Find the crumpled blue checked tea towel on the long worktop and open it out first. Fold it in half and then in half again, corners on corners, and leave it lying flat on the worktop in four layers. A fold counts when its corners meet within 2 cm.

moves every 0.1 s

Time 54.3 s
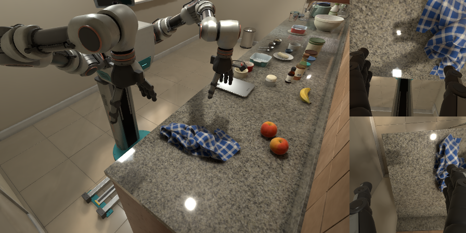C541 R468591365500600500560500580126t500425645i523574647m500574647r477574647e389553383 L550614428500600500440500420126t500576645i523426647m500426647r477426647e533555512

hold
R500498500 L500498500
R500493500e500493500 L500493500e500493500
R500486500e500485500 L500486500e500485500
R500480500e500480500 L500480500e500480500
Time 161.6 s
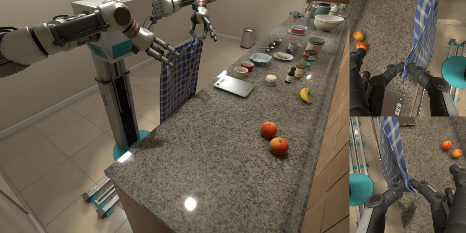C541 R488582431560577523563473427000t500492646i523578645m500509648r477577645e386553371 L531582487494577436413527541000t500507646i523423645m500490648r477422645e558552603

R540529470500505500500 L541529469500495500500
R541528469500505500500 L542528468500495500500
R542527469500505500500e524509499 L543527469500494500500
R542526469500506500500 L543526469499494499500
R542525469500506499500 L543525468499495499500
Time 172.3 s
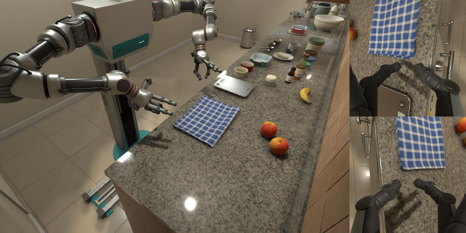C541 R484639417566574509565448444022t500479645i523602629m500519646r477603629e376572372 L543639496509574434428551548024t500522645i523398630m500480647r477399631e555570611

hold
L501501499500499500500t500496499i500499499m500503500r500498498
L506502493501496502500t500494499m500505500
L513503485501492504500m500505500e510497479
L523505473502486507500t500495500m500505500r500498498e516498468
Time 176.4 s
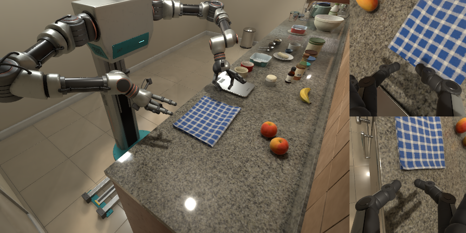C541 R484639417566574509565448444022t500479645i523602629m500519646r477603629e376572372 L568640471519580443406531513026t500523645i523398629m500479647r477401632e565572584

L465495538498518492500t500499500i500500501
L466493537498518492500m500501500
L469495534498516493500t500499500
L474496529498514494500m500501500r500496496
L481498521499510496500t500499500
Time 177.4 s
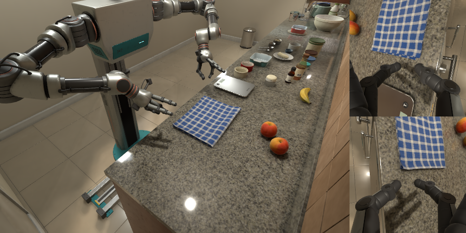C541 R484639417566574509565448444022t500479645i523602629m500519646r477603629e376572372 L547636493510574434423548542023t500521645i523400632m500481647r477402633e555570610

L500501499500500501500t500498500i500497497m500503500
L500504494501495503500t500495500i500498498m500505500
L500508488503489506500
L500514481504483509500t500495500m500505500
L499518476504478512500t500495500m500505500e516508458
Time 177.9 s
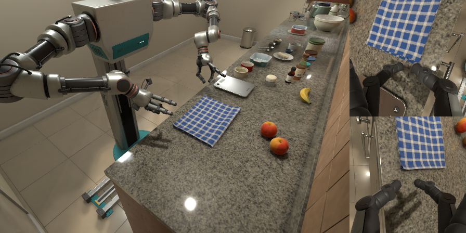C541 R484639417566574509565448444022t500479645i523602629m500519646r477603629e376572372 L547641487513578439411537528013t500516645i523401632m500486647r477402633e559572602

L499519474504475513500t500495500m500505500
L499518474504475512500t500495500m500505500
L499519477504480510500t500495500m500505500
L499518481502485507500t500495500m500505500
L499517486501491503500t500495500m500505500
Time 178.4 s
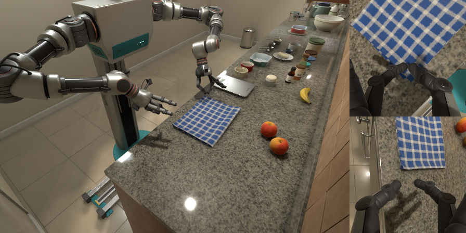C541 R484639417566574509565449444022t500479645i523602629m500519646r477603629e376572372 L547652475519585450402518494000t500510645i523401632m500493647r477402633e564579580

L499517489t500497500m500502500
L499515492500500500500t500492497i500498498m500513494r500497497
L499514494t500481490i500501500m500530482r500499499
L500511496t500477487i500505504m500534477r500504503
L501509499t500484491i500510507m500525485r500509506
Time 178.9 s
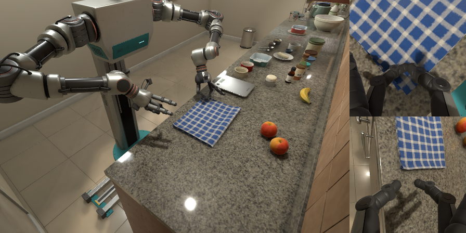C541 R484639417566574509565448444022t500479645i523602629m500519646r477603629e376572372 L547659471519585451402518494000t500507644i523406636m500496646r477406636e564584574

L503506501t500491495i500510507m500515492r500510507
L505503502t500498498i500509506m500505497r500508505
L506501503t500494497i500499499m500511495r500498499
L506500503t500482489i500493495m500529481r500493495
L505500502t500471481i500493495m500542466
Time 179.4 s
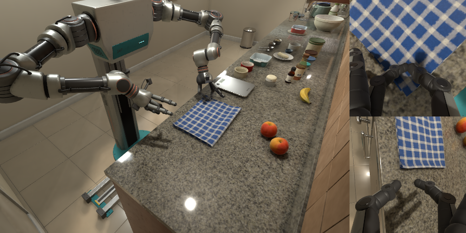C541 R484639417566574509565448444022t500479645i523602629m500519646r477603629e376572372 L549660472519585450402518494000t500507644i523415643m500496646r477414642e564585576

L503500501t500470480i500494496m500543464r500495497
L502500500i500496497m500542464r500497498
Lt500471481m500543464
Li500497498
hold
Lt500472481m500542465r500497498
L500498500t500481488i500496497m500532477r500496497
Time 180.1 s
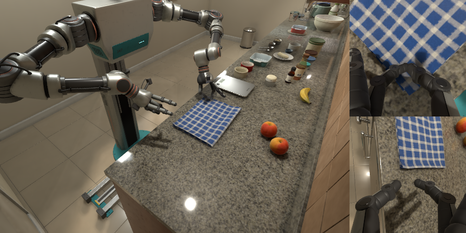C541 R484639417566574509565448444022t500479645i523602629m500519646r477603629e376572372 L550660472519585450402518494000t500506643i523414642m500496646r477413641e564585576

L499495501t500499498i500489492m500507494r500493495
L499490502500501500500t500513501i500483487m500488500r500488491
L499486504500503499500t500514502m500486501
L498482512499509495500m500487502
L496479522498516492500i500496496
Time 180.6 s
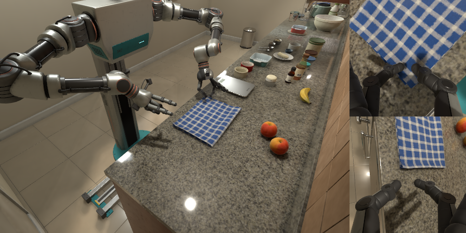C541 R484639417566574509565448444022t500479645i523602629m500519646r477603629e376572372 L549654475518584449402521500015t500517645i523399631m500484646r477403634e564581580

L495478532497523489500i500498498r500496497e493479545
L493477538497527486500i500499499r500496496e488478552
L493477538496527485500t500501500e483480555
L493479535496525486500r500496497
L495484526497519490500
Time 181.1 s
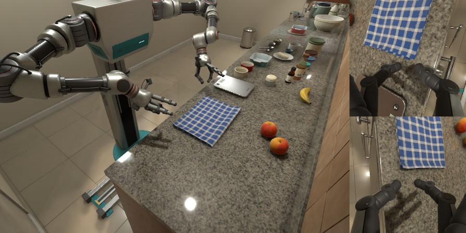C541 R484639417566574509565448444022t500479645i523602629m500519646r477603629e376572372 L546643492513577437418544537021t500520645i523397629m500481647r477400631e557571607

L497490516498512494500
L499496507499506497500
hold
hold
hold
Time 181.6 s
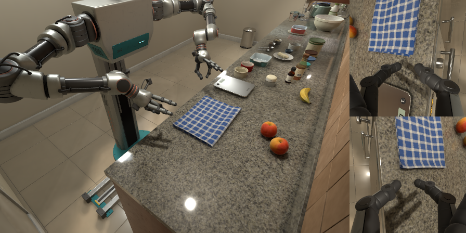C541 R484639417566574509565448444022t500479645i523602629m500519646r477603629e376572372 L545639498509574433429552548022t500521645i523397629m500481647r477397629e553569614

L501503494501494504500t500497500m500503500
L502507486502488507500t500495500m500505500
L504512476504481511500t500495500m500505500
L505515469505475514500t500495500m500505500
L505515467504473515500t500495500m500505500
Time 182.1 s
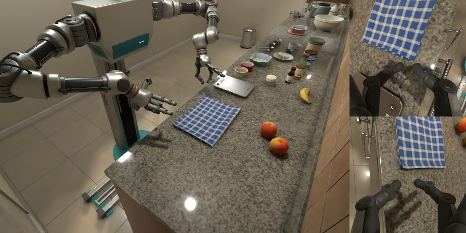C541 R484639417566574509565448444022t500479645i523602629m500519646r477603629e376572372 L547644489514579441411536528012t500516645i523397629m500486647r477397629e560573600

L504515468503473514500t500495500m500505500
L503515472503477511500t500495500m500506500e510512456
L502516477502482508500t500495500m500506500e506511463
L501517482501490504500t500495500m500506500e503511474
L500517488500497501500m500502500e501509484
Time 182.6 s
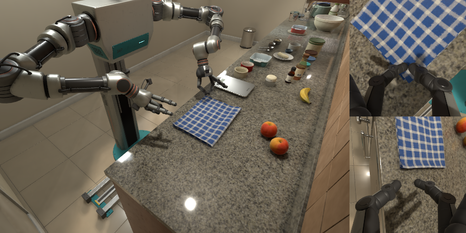C541 R484639417566574509565448444022t500479645i523602629m500519646r477603629e376572372 L548652475518585450402518495000t500510645i523397629m500493647r477397629e565580578

L499516492t500491496i500503502m500513493r500502502
L499514494t500480489i500505504m500530481r500506505
L501511497t500477486i500506505m500535476
L501508499t500483491i500506505m500526485r500506505
L503505501t500491495i500506505m500516492r500506505
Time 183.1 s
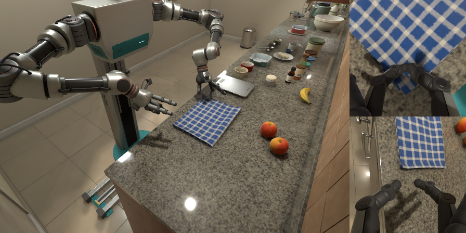C541 R484639417566574509565448444022t500479645i523602629m500519646r477603629e376572372 L548660472519585450402518494000t500507644i523403633m500496646r477403634e564583575

L505502502t500498499i500506505m500506498r500506505
L506499503t500494497i500507504m500512494r500507505
L505497502t500481489i500506504m500529481r500503502
L503493501t500470480i500504502m500542465
L501488500t500469479i500506504m500543463r500502501
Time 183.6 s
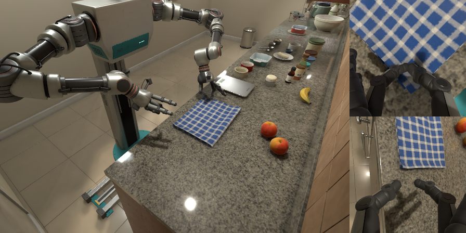C541 R484639417566574509565448444022t500479645i523602629m500519646r477603629e376572372 L551659473519585450402518494000t500507644i523411640m500496646r477409639e564582576

L500488500i500507504r500504502
L500491500t500471481r500505503
Lt500476485i500507504m500537472r500507504
L501499500t500482489i500507503m500530480r500507504
Lt500488493i500507503m500522487r500507504
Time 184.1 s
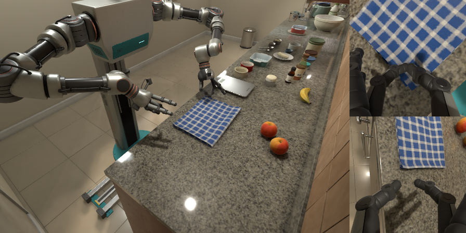C541 R484639417566574509565448444022t500479645i523602629m500519646r477603629e376572372 L551655473519585450402518494000t500506643i523420645m500496646r477417643e565581577

Lt500495496i500507503m500512493r500507503
L500499501t500498498i500506502m500507496r500506503
L499497505500503498500t500504499i500496498m500499498r500497498
L498493511499508496500t500513500i500481489m500486501r500486492
L496487521498515493500t500520501i500471483m500478502r500479487
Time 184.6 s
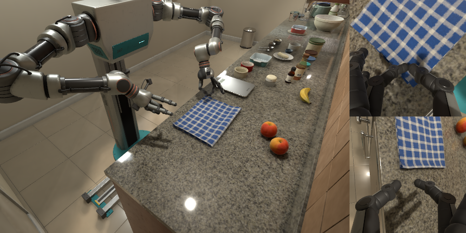C541 R484639417566574509565448444022t500479645i523602629m500519646r477603629e376572372 L550653475518584449402521499000t500511643i523422645m500493645r477419644e564579580

L495482530498520490500r500482488
L495480535497523488500t500511501i500486490m500488501r500487491
L495479535497524488500m500496500r500492493
L495479534497523488500t500501500
L495481531497521488500t500499500m500501499
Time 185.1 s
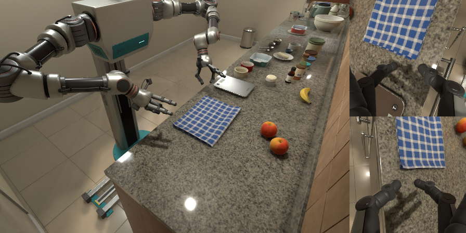C541 R484639417566574509565448444022t500479645i523602629m500519646r477603629e376572372 L548642493513577438417542536035t500527644i523398630m500474647r477399630e558571606

L496486523497516491500
L498491515498510495500m500501500
L499496507499505498500t500499500m500501500
Lt500499500
hold
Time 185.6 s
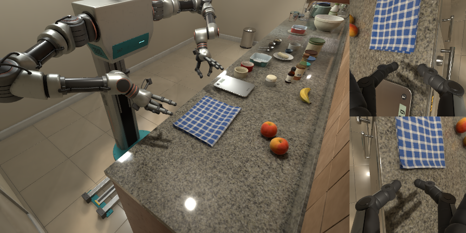C541 R484639417566574509565448444022t500479645i523602629m500519646r477603629e376572372 L546638500509574433429551547033t500526644i523398629m500476647r477397629e551569617

Lt500498501m500501500
L500500499m500503500
L501503494501495503500t500496501m500505500
L502507486502489506500t500495500m500505500e514499478
L502512476503483510500t500494500m500505500
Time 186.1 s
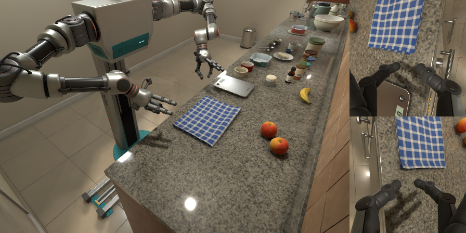C541 R484639417566574509565448445022t500479645i523602629m500519646r477603629e376572372 L547639497511575435423547542026t500523645i523398629m500480647r477397629e554569612

L502514470504478513500t500494500m500505500
L502516468504475513500t500494500m500505500
L502516468504475513500t500494500m500505500
L501515470503476512500t500494500m500505500
L501515473502479510500t500494500m500505500
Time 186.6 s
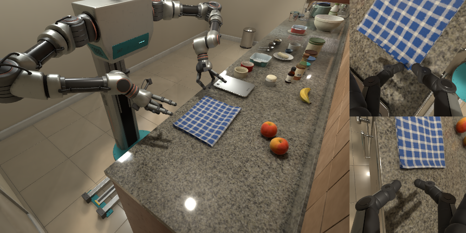C541 R484639417566574509565448444022t500479645i523602629m500519646r477603629e376572372 L548648481517583447403524506011t500515645i523398629m500486647r477397629e564576587

L500516479501487506500t500494500m500505500
L499516485500495502500t500494500m500505500
L498516489500499500500t500494500m500506500
L498515492t500497500m500503500
L499513494500500500500t500491496i500501501m500513494r500502502e500505491
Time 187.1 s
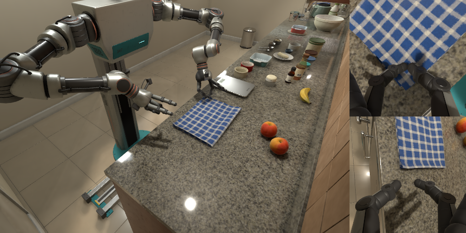C541 R484639417566574509565448444022t500479645i523602629m500519646r477603629e376572372 L547656472519585450402518494000t500508645i523398629m500493647r477397629e565582575

L500511497t500480489i500504503m500529482r500504503e500503494
L502508500t500476486i500507506m500534477r500506505
L504505502t500483491m500525485r500506505
L505502503t500491495i500506505m500516492r500506505
L505500503t500490495i500506505m500517491r500506505
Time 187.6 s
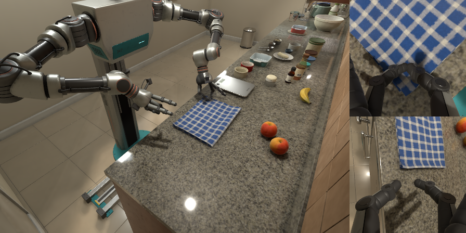C541 R484639417566574509565448444022t500479645i523602629m500519646r477603629e376572372 L549660472519585450402518494000t500506644i523404635m500494646r477404634e565583575

L505497502t500478487i500507505m500533477r500507505
L504494501t500469479i500505503m500544464r500507504
L502489501i500503502r500507504
L500485504500503499500i500503502r500507504
L498482514499510495500t500471480i500505503r500507504
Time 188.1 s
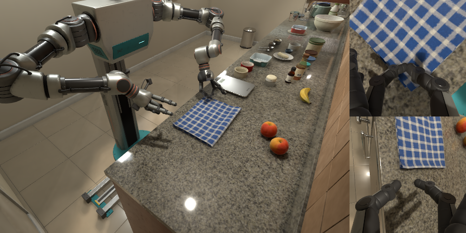C541 R484639417566574509565448444022t500479645i523602629m500519646r477603629e376572372 L550656473518585450402519496000t500505644i523411640m500494646r477414641e565580577

L496480525498517491500t500474482m500540468r500507504
L495478533497522489500t500480486i500507504m500534476r500507503
L495477537497524487500t500486491i500507504m500526484r500507503
L495477538497525486500t500492494i500507504m500517490r500507503
L495478536497525487500t500498498i500507503m500507496r500507503
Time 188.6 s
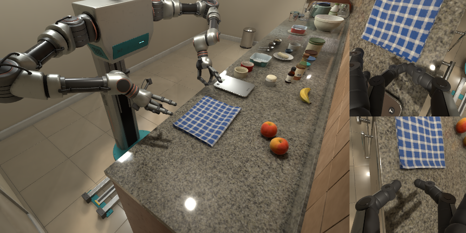C541 R484639417566574509565448444022t500479645i523602629m500519646r477603629e376572372 L548644491514578439414540532000t500506643i523420645m500495646r477424646e559572602

L496482529497520490500t500502499i500499499m500500499
L497487521497514493500i500493496r500495498e482493531
L499493510498507496500i500492495r500489495e491494517
Li500493495r500486493
Lt500506501i500480486m500495502r500474484
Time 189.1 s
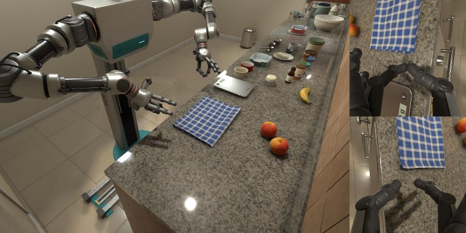C541 R484639417566574509565448444022t500479645i523602629m500519646r477603629e376572372 L546637500510574433429552547000t500509643i523416642m500493645r477419643e552568617

Lt500504501m500498502
Rt500497500m500503500 Lt500509501i500487491m500491501r500487491
R499498500t500491500m500509500 L499499501t500512501i500495495m500488500r500495495
R498497500 L499498502t500515501i500498498m500483500
R497495499501501500500 L499496502500501501500t500515500m500484500r500497497
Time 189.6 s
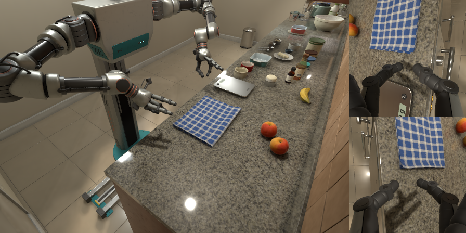C541 R484638417566574509565448444034t500474645i523602629m500525646r477603629e375572372 L546637500509574433428551547021t500520644i523399630m500481647r477401632e552568617

R496493499 L498494502t500511500r500498498
R494492500502500500500 L498493503500500501500t500506500m500495500
R493491500 L497492504500499502500
R493490499501500501500 L496491504
R494489499502500501500 L497490503500500501500r500497498
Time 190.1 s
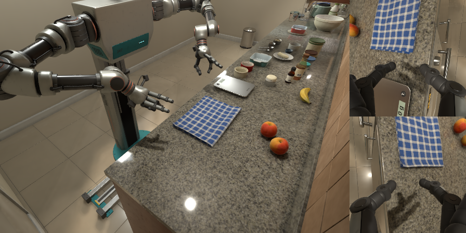C541 R480634416566574510565450443040t500470645i523602629m500528646r477603629e371570373 L545633502508574434427550547041t500530645i523397629m500471647r477402633e550567620

R494490498 L498491503500500502500t500500501m500501500
R494491498501501500500 L497492503r500496496
R494491499501501500500 L497492503500500501500t500499500r500497497
R495492500501500500500 L498493503499500501500
R496494500501500500500 L498495502
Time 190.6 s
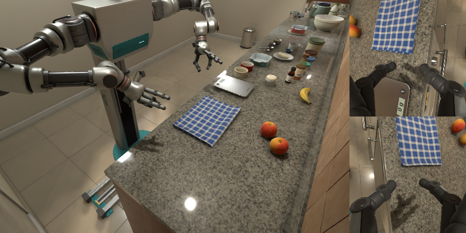C541 R477628416566574512565452441040t500470645i523602629m500528646r477603629e365569374 L543629504506574433426548547040t500530645i523397629m500472647r477398630e547567623

R498497499 L499497501500500501500
hold
hold
R500500500 L500500500
hold
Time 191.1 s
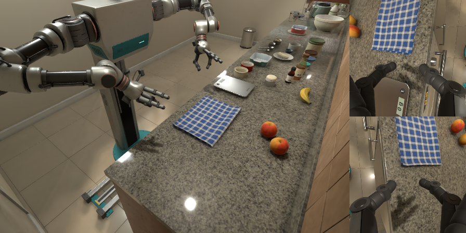C541 R477628416566574512565452440040t500470645i523602629m500528646r477603629e364568375 L543628504505574433425547547040t500529645i523397629m500472647r477398629e547567624

hold
hold
hold
hold
hold
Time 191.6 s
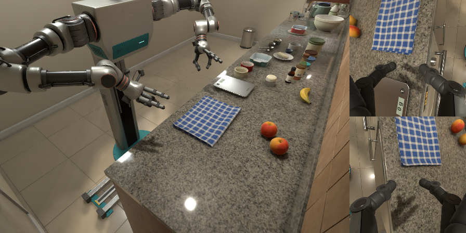C541 R477628416566574512565452440040t500470645i523602629m500528646r477603629e364568375 L543628504505574433425547547040t500529645i523397629m500472647r477398629e547567624

done
